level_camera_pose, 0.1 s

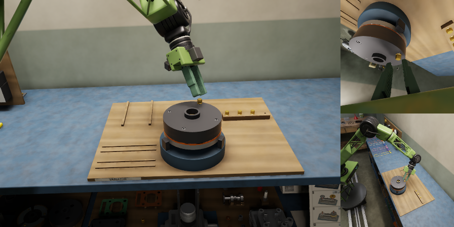R 69 384 732, 32 78 -54, 59 28 76, 24. Base. Camera 538, -2 51 86, 100 4 0
R517596433532578446559528576024 B500500500

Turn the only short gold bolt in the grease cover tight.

R517596433521589460549526583024
